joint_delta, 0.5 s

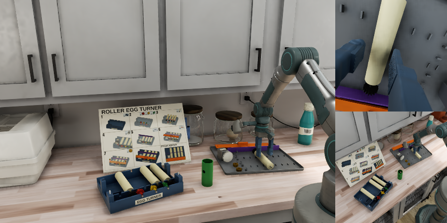R joints 26 49 90 0 40 0, 579 -267 50, 0 0 -100, 44 90 0, 44. Torso joints 416. Base. Camera -284 816 648, 83 -50 -26, -52 -85 -2

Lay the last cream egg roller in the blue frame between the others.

R500515496500489500500 B500500500
